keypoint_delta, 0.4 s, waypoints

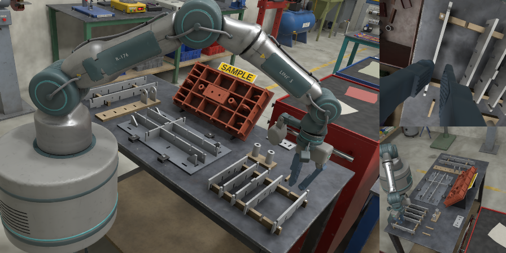R 376 568 753, -1 100 0, -73 -1 68, 15. Base. Camera 692, 6 49 87, 99 -12 0

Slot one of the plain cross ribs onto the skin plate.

R506571492499499502506500496 B500500500
